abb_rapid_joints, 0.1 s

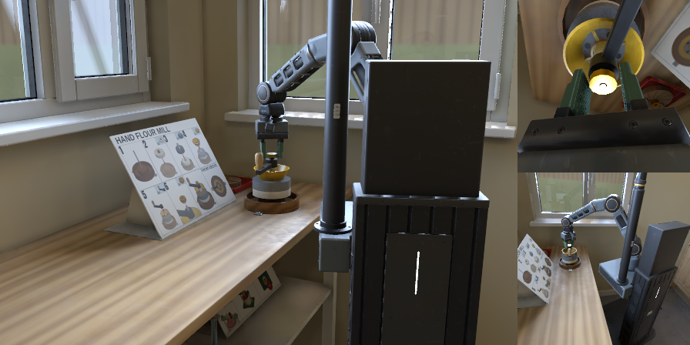R joints -48 27 95 0 58 -146, 382 353 949, 0 0 -100, -23 97 0, 40. Torso joints 463. Base. Camera -1286 192 1274, 97 12 -22, 12 -99 0
MoveAbsJ [-47.6,27.4,95.3,0.1,57.5,-145.5], vmax, fine, tool0;
g_MoveTo 39.5;
Set_torso [463.1];
Set_base [0.0,0.0,0.0];

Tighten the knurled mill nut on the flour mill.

MoveAbsJ [-47.5,27.4,95.3,0.1,57.5,-145.4], vmax, fine, tool0;
g_MoveTo 17.5;
